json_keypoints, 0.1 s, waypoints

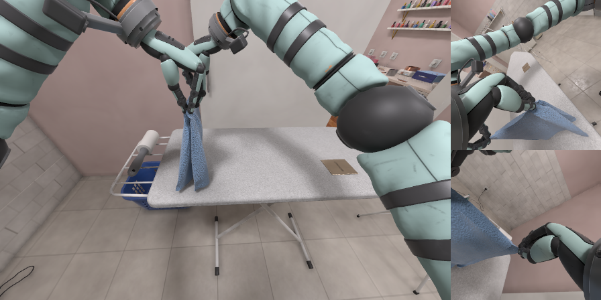R 653 44 1127, 20 11 -97, 23 96 15, 0, tips 15 40 102, 19 50 105, 6 37 103. L 505 44 1129, 0 0 -100, -12 99 0, 0, tips 12 -32 106, 19 -40 105, 4 -40 106. Camera 236 -5 1248, 77 -6 -64, -6 -100 2
{"right": {"points": [628.4, 31.0, 1244.0, 650.4, 34.2, 1125.7, 655.0, 53.4, 1128.7], "thumb": [14.8, 39.8, 102.1], "index": [19.1, 49.6, 104.6], "middle": [5.6, 37.3, 102.8]}, "left": {"points": [505.0, 43.7, 1249.1, 504.1, 53.6, 1129.1, 506.5, 33.8, 1129.1], "thumb": [12.5, -31.8, 105.8], "index": [18.6, -40.1, 104.9], "middle": [4.3, -40.3, 106.0]}}

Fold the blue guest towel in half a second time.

{"right": {"points": [626.4, 17.5, 1239.5, 649.4, 20.7, 1121.3, 654.1, 39.9, 1124.5], "thumb": [15.6, 57.5, 92.9], "index": [17.1, 35.6, 98.5], "middle": [4.6, 33.4, 100.0]}, "left": {"points": [504.0, 30.5, 1244.2, 503.1, 39.4, 1124.1, 505.4, 19.6, 1124.3], "thumb": [16.4, -64.0, 90.0], "index": [14.4, -20.6, 94.3], "middle": [3.9, -30.1, 100.3]}}
